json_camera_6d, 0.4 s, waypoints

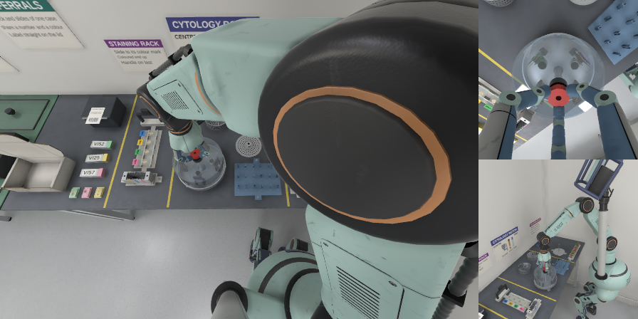R -143 -21 580, 0 41 91, 27 88 -39, 26, tips 0 -20 146, 19 10 146, -17 11 147. Base. Head 17 66. Camera 671, 0 -41 -91
{"arm": {"position": [-0.143, -0.021, 0.580], "rotation": [0.962, -0.252, 0.109, 0.275, 0.878, -0.393], "gripper": 0.026, "thumb": [0.000, -0.020, 0.146], "index": [0.019, 0.010, 0.146], "middle": [-0.017, 0.011, 0.147]}, "base": [0.000, 0.000, 0.000], "head": [0.288, 1.151]}

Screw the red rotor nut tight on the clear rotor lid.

{"arm": {"position": [-0.143, -0.021, 0.579], "rotation": [0.775, 0.576, -0.259, -0.631, 0.708, -0.317], "gripper": 0.011, "thumb": [0.000, -0.009, 0.141], "index": [0.005, 0.003, 0.139], "middle": [-0.004, 0.002, 0.140]}, "base": [0.000, 0.000, 0.000], "head": [0.286, 1.145]}
